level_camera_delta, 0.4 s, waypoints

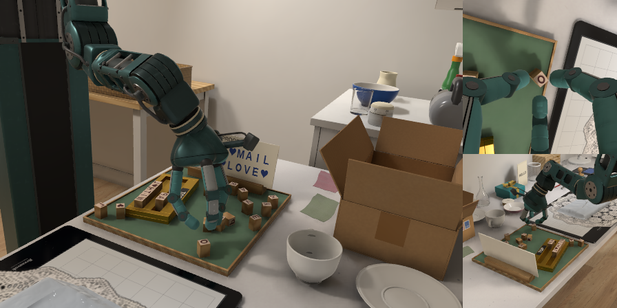R -17 330 569, 19 90 -38, -66 -17 -73, 27, tips 0 -22 152, 19 11 152, -19 11 152. Base. Camera 399, 3 35 94, 100 -8 0

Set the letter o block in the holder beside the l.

R506504490493492503500t500500500i500500500m500500500 B500500500
